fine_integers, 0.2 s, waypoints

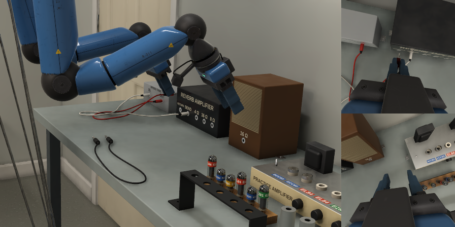R 495 -341 1047, 54 -8 -84, -15 -99 0, 50. L 587 159 965, 50 0 -87, 1 -100 0, 9. Base. Camera -308 -1471 1392, 47 84 -26, 88 -48 4
49453,-34086,104745,29633,-2293,8772,4997,58663,15948,96484,30337,111,8083,926,0,0,0

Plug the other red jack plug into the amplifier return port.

49462,-34110,104735,29636,-2295,8775,4997,58645,15934,96475,30336,97,8084,26,-5,-5,-2
